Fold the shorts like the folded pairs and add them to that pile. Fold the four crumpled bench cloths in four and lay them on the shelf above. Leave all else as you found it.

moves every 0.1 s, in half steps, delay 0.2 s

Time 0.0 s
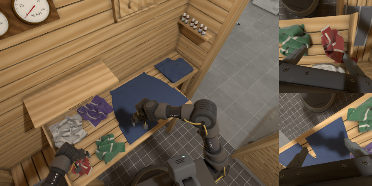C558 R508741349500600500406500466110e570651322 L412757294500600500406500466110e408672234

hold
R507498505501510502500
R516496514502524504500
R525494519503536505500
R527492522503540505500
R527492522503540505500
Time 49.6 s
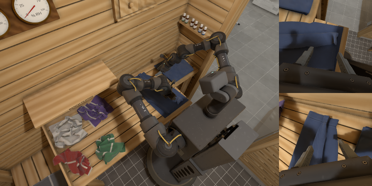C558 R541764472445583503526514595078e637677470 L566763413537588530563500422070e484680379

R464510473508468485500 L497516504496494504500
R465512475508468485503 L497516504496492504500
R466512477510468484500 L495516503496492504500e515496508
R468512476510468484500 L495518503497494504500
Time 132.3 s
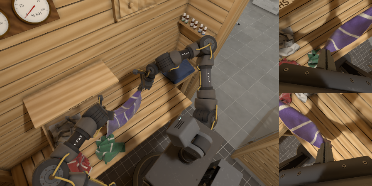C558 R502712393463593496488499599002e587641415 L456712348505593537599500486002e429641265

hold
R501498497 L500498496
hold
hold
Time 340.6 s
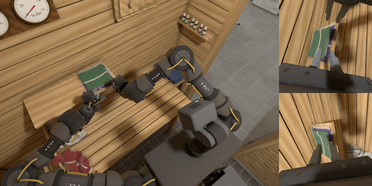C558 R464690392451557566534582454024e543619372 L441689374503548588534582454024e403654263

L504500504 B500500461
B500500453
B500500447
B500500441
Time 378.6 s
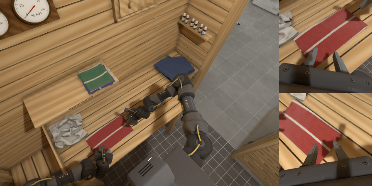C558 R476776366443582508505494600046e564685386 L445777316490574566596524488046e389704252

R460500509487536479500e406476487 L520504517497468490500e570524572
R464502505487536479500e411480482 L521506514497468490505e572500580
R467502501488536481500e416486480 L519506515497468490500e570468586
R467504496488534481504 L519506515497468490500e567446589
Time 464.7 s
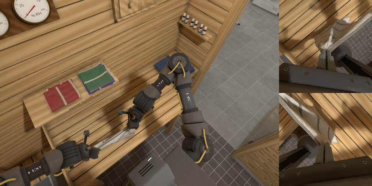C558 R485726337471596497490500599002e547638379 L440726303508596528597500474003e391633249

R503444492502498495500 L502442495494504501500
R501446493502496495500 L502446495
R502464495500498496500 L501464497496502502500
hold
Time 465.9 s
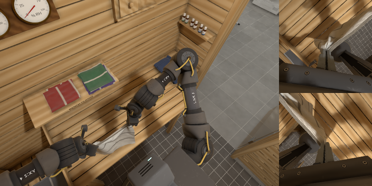C558 R486711335476597497488500599002e550626374 L441711301507597523596500471003e395621244

hold
hold
hold
hold
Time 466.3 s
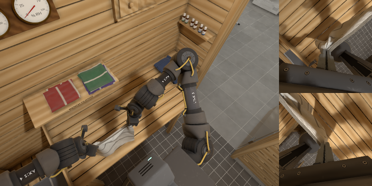C558 R486711335476597497488500599002e550626374 L441711301507597523596500471003e395621244

hold
hold
hold
hold
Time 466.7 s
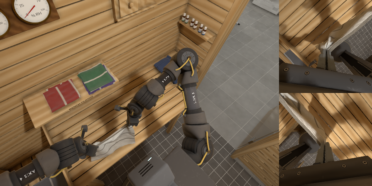C558 R486711335476597497488500599002e550626374 L441711301507597523596500471003e395621244

hold
hold
hold
hold
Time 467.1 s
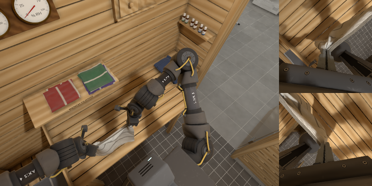C558 R486711335476597497488500599002e550626374 L441711301507597523596500471003e395621244

hold
hold
hold
hold
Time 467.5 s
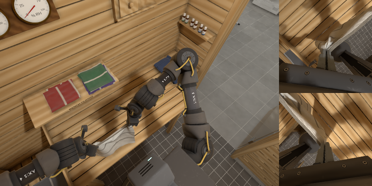C558 R486711335476597497488500599002e550626374 L441711301507597523596500471003e395621244

hold
hold
hold
hold
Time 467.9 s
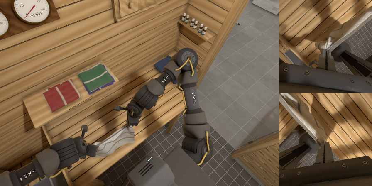C558 R486711335476597497488500599002e550626374 L441711301507597523596500471003e395621244

hold
hold
hold
hold
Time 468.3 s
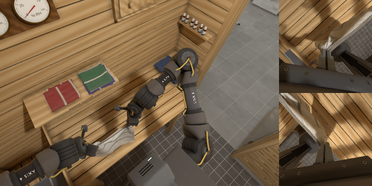C558 R486711335476597497488500599002e550626374 L441711301507597523596500471003e395621244

hold
hold
hold
R502502499 L499502498500488500500
L499504498500476500500
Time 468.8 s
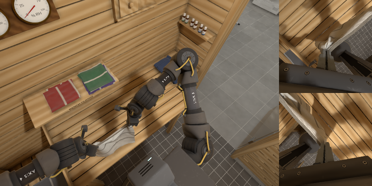C558 R486711335476597497488500599002e550626374 L441711301507597523596500471003e395621244

R504504498500502500500 L499504498500470500500e513488507
R504504498 L499504498500470500500
R503504496500502500500 L500504496500470500500
R501504497502502499500 L500504496500470500500
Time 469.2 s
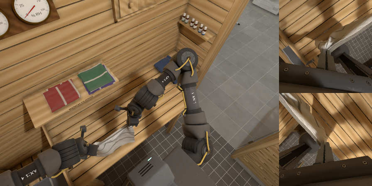C558 R486711335476597497488500599002e550627374 L441711301504597524599500484003e397620245

R501504497502504499500 L498502496501470502500
R502504499 L498504496500472500500
L499502498500482500500
hold
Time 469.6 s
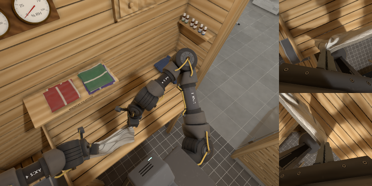C558 R487712335476597498490500599002e548627374 L441712300499597524600500504003e399618247

R502500499
hold
hold
hold
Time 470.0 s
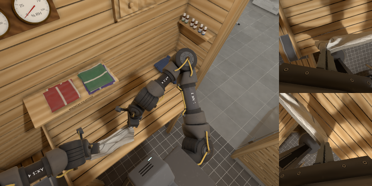C558 R487713335476597498491500600002e548627374 L441713300497597524599500512003e400618248

hold
hold
hold
hold
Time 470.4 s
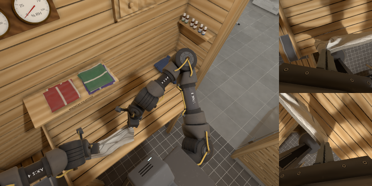C558 R487713334476597498491500600002e548627374 L440712300497597524599500512003e400618248

hold
hold
hold
hold
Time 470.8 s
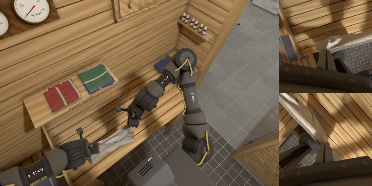C558 R487713335476597498491500600002e548627374 L440712300497597524599500512003e400618248

hold
hold
hold
hold
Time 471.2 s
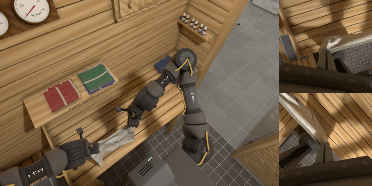C558 R487713335476597498491500600002e548627374 L440712300497597524599500512003e400618248

hold
hold
hold
hold
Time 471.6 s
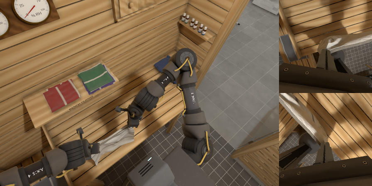C558 R487713335476597498491500600002e548627374 L440712300497597524599500512003e400618248

hold
hold
R496512506498500501500 L496512506501502502500
R492526515499500503500e501518511 L492526515503504501500
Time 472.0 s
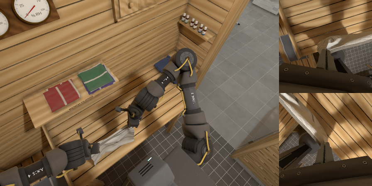C558 R487713335476597498491500600002e548627374 L440712300497597524599500512003e400618248

R486534525500500504500 L486534525504506500500
R480530532501500506500 L481532530504508500500
R476526537499500507500 L475526535507510501500
R473522540499500507500 L472522539507510501500
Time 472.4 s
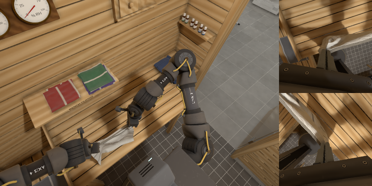C558 R486716337474597498491500600002e548630376 L439716303498597526600500510003e398622250

R471522541500500509500 L471522541510508502500e483528502
R471522541500502509500 L471524541510508502500e480530501
R470526542499504512500 L468524543512508501500e479534497
R469526545499504512500 L468526543512508501500e476538496
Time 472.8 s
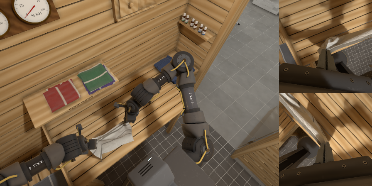C558 R480721345470595497491500600002e550637379 L434721310499595530600500503003e395628251

R469528545500504513500 L467528541513508500500e478540496
R468528543500504513500 L469530540513508500500
R470532542500504513500 L469532540515508499500
R470536542498502514500 L471536539515510499500
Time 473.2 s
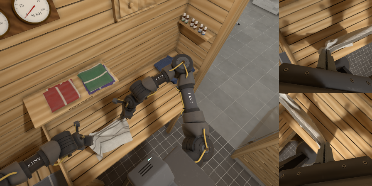C558 R474727353462593497493500600002e553645382 L428727319501593538600500497003e391636251

R471540539499502516500 L470540538515510499500
R471542537499502516500 L470542538515510499500
R472546534500502513500 L472546534515506499500
R474548533499502512500 L473548531513504498500
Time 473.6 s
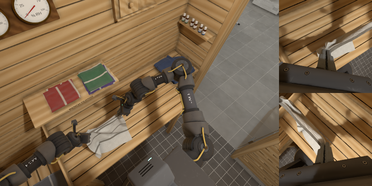C558 R468734362454589497495500600002e555655385 L422734327504589546600500491003e386646250

R476550532501502511500e507542505 L477550530511502499500
R478550531501502511500e502544504 L477550530511502499500
R479552529501502511500e504546503 L480552528511502499500
R481554525499500512500e504548503 L479554526511504499500
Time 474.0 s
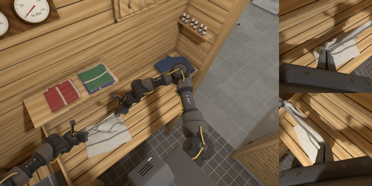C558 R463743368447584498496500600002e557664386 L417743334507584553599500488003e382657249

R482556522499500512500 L482556522511504499500e496554502
R483552520500502509500 L483552520511502499500e497548499
R490532512 L490532512
R496514502499500503500 L497514504
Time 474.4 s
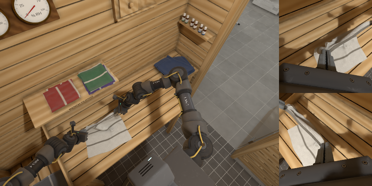C558 R459754374441580498497500600002e557674387 L413754339509581558599500485003e381668249

L500500500
hold
hold
hold
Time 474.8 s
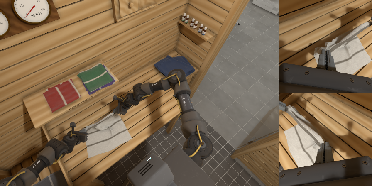C558 R458759376438579498498500600002e557677387 L411759341509579561599500485003e381672249

hold
R500498500 L501498502
hold
hold
